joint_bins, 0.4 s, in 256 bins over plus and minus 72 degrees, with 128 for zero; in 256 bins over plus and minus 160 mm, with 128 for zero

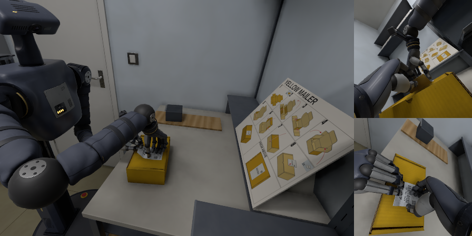R joints 79 35 -81 102 84 -69 -5, 500 -59 95, -7 -19 -98, 33 92 -20, 28, tips 15 24 124, 21 65 124, 4 69 125, -13 70 122, -27 72 109. L joints -8 -1 -53 111 74 48 -98, 445 -46 108, 94 0 -34, -34 0 -94, 0, tips 14 -39 125, 21 -53 124, 4 -53 125, -13 -51 121, -27 -50 109. Torso joints 674. Base. Camera 617 -618 564, -3 88 -47, 100 5 4

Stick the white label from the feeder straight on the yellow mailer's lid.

128 128 128 128 128 128 128 92 128 128 128 129 131 128 128 128 128 128 128 128 128 128 128 128 127 128 129 129 127 126 12 128 133 128 128 124 128 128 123 128 128 123 128 128 123 128 128 128 128 128
